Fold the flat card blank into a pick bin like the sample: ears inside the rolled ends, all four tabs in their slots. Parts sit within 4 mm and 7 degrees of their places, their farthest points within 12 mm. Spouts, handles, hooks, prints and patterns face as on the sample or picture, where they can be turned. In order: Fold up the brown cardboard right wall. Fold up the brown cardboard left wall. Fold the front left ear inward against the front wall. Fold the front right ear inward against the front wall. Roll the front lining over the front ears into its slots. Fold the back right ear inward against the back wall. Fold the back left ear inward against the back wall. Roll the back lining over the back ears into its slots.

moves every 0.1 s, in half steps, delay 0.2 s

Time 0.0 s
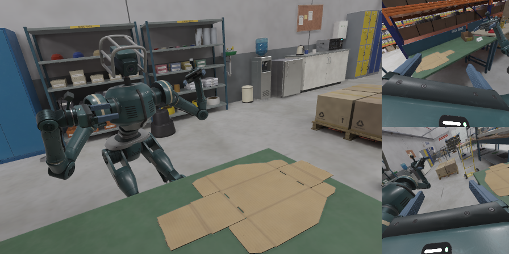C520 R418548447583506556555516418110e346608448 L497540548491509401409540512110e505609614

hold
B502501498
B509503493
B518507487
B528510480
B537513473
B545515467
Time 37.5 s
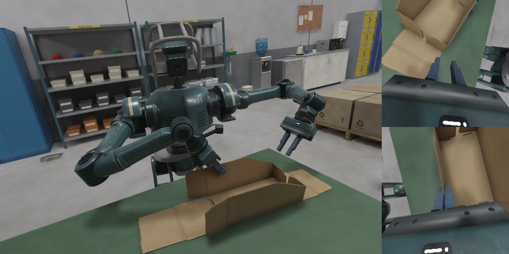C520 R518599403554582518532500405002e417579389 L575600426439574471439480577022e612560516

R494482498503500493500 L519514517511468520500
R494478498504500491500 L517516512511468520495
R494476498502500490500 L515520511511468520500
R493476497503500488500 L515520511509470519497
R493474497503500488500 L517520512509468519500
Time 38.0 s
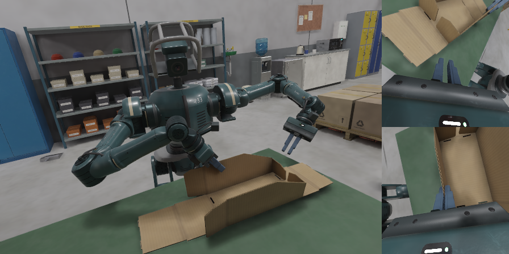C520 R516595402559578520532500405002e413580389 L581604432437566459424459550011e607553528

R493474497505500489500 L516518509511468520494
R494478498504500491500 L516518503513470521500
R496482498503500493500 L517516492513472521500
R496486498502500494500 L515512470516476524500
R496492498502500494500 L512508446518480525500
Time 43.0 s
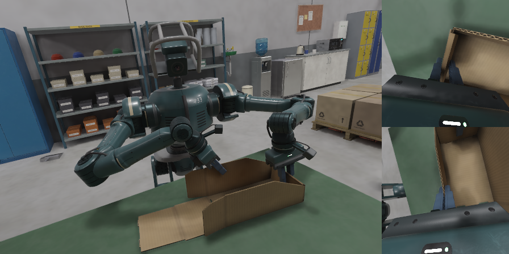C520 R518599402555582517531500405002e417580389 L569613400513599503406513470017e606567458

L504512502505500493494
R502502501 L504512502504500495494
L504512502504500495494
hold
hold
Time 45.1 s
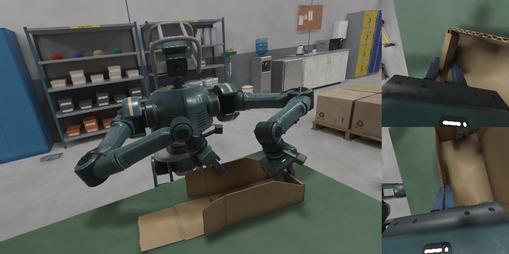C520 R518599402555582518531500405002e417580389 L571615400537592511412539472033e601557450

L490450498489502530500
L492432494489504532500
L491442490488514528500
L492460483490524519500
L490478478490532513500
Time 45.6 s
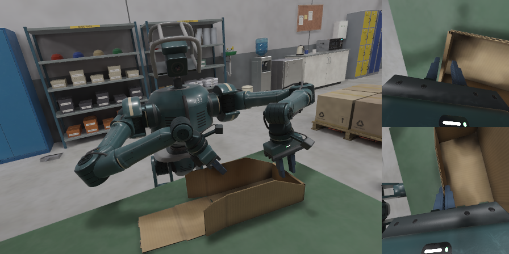C520 R518599403554582518532500405002e417580389 L569603399516599504405517472028e604554456

L490484476489534511503
L492486477487536510500
L492486479487536510500
L490486478486536512500
L490488478487534510500
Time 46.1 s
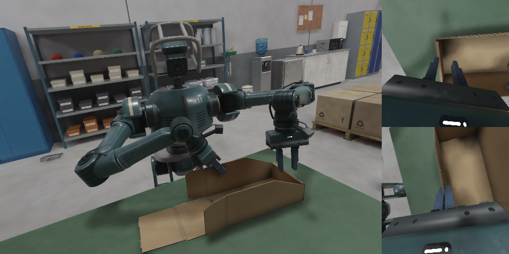C520 R518599403554582518532500405002e417580389 L566597393502599489400503504031e606554460

L490486478487534510500
L490486478489536511500
L490486478489536511500
L489488480487536510503
L489488480487536510500
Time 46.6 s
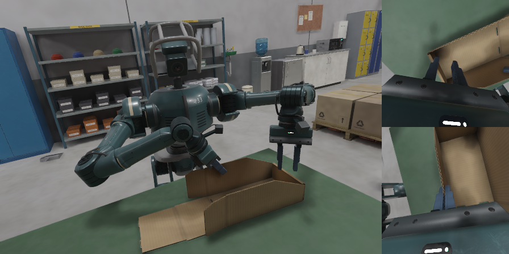C520 R518599403554582518532500405002e417580389 L563593387487597480407495536031e607556461

L489490480487536510500
L489492480487536510500e500502500
L489494480487536510500
L488494482489536511500
L488494482489536511500
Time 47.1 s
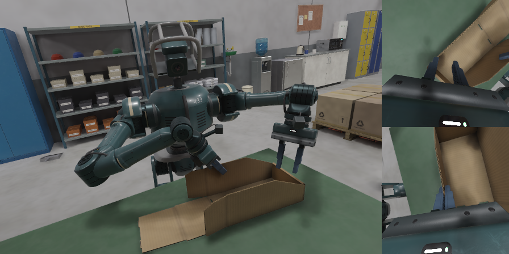C520 R518599403554582518532500405002e417580389 L560591383473593476422493562034e607557461

L488492482486536512503
L490492483486534512500
L490492483487536510500
L490494483487536510500
L486500483489534511500
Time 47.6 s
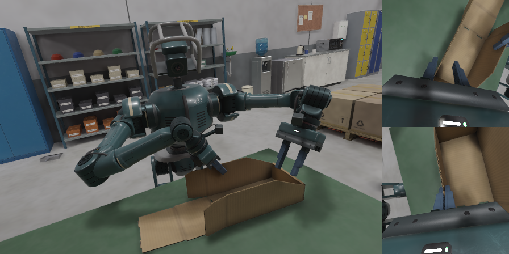C520 R518599403554582518532500405002e417580389 L557588378455586478450496586037e606560458

L483508484490528509500
L470532483494520504500
L461552485497510501487
L463554491
L474538500499500502478
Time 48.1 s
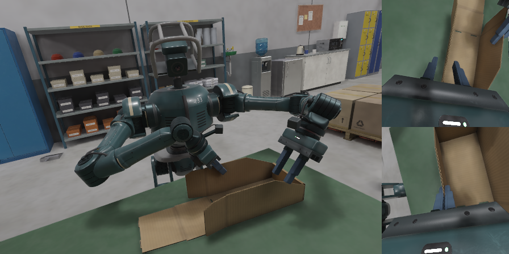C520 R518599403554582518532500405002e417580389 L552592374446582483470500595037e603564454

L483522504
L492512503
L497506503
hold
hold
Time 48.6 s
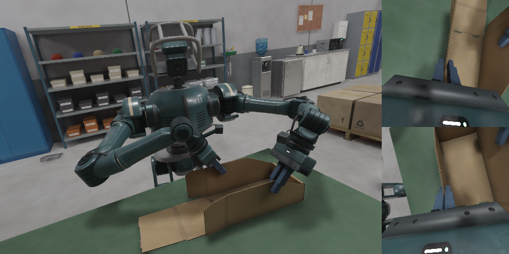C520 R518599403554582518532500405002e417580389 L546600374445582483470500595010e602568452

L500500500500500500490
hold
hold
L501502498
hold
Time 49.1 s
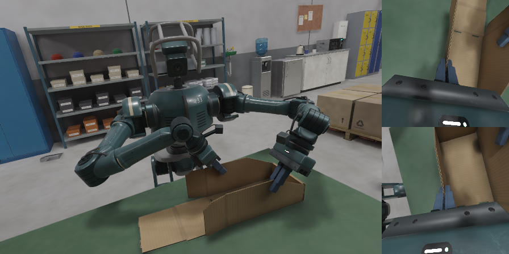C520 R518599402555582518531500405002e417580389 L546600374445582483470499595002e603568452

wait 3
R500500500500498500510
R500498500500500500516
R500496500
R498490499502500501517 L501502498
R489480495
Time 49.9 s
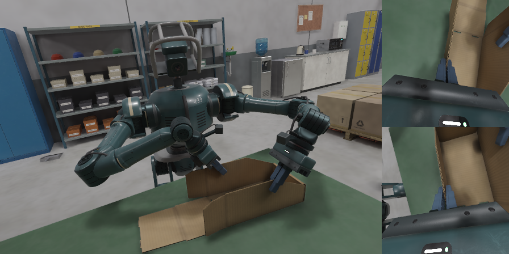C520 R518599403555582518531500405011e417580389 L546600374445582483470499595002e602568452

R476468494500500500503
R454450496504500502500
R437442506510500502490
R432458527517500505500
R438490548523500508500
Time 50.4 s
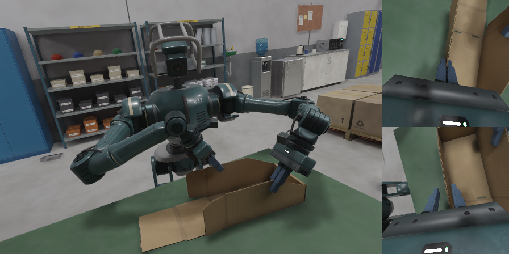C520 R511591402554582520531502405030e410575389 L546600374445582483470499595002e602568452

R461534540517500507500
R480568517
R469566491496500498500
R451542468489500495514
R453522452483500495500
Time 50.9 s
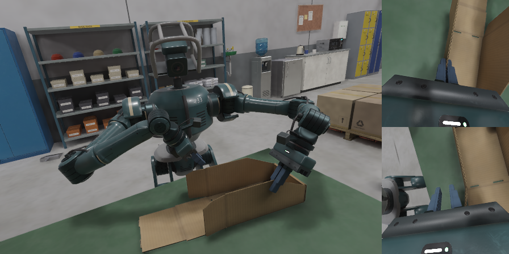C520 R499596409551581529531515406020e400581393 L546600374445582483470499595002e602568452

R473512447479498493526
R495504455484500496500
R514500467494500499520
R538500477
R557500483500500500492
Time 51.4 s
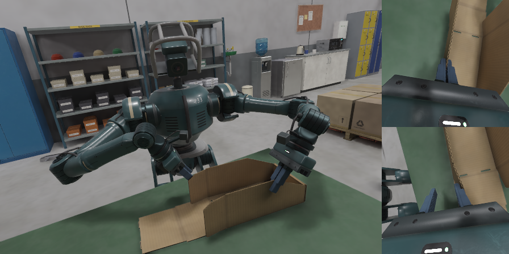C520 R491600399555582518531501405047e391581398 L546600373445582482469500595002e603568453

R568500494
R568500503500500500480
R554500510
R541500515499500497481
R526500515
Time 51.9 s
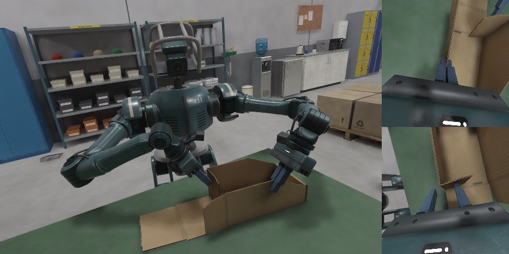C520 R506600396554582518531500405035e407582391 L547600374445582483471500596002e603568452

R519500517501500498483
R511500515
R505500513
hold
hold
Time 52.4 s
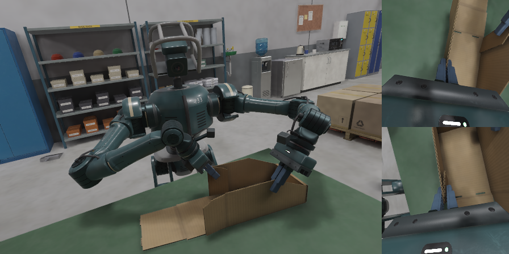C520 R511600399555582518531500405008e411582390 L547600374445582483471500596002e603568452

hold
R500500496500498500511
R496500485500498500524
R484498476
R473492471502498501519
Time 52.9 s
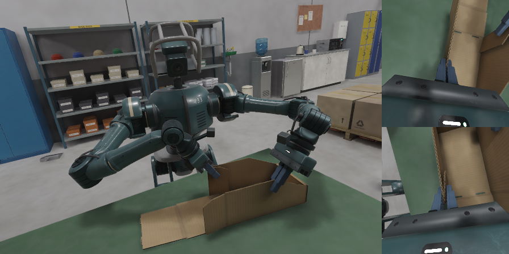C520 R511600398555582517530500405018e410582390 L547600374445582483471500596002e602568452

R460470472
R456448477
R467434475498500499500
R490436467496500498495
R516456442494500498500
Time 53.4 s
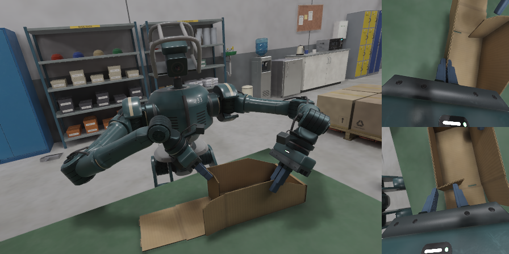C520 R503593392555582518531500405037e405579391 L546600374445582483470500596002e603568452

R533482416492500499495
R542498402490500498500
R543500399488500497495
R544500397489500495500
R545504400489500495500
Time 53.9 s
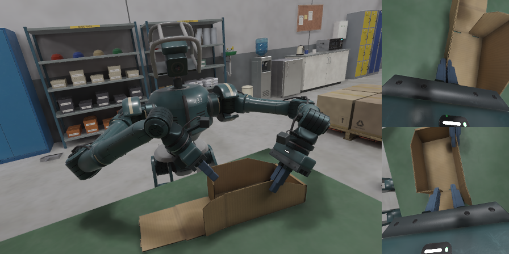C520 R509585374556582513531493405023e412573388 L546600374445582483470500595002e603568452

R542524418490502498500
R531546442492502499500
R510564465
R485568485502500501503
R455552498510500502500
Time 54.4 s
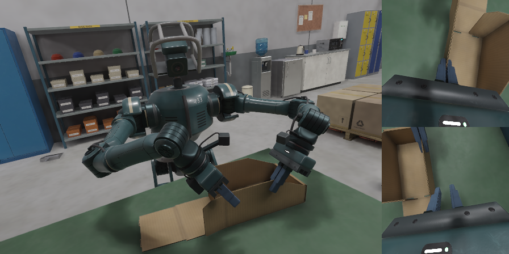C520 R518591353558581507531486406022e426571387 L546600374445582483470500595002e603568452

R437528506516500504512
R441512516517500505500
R460508528517500507517
R481504533511500505500
R500502535504500502514
